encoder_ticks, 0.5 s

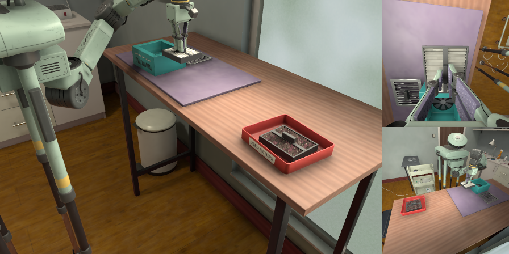R joints -36 119 60 91 56 115 18, 625 -134 143, -1 -1 -100, -100 -2 1, 10. Torso joints 611. Base. Camera -28 -1054 509, 51 67 -54, 80 -61 -1
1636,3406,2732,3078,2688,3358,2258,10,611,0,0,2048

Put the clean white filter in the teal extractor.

1423,3413,2713,3105,2665,3360,2441,0,610,0,0,2048
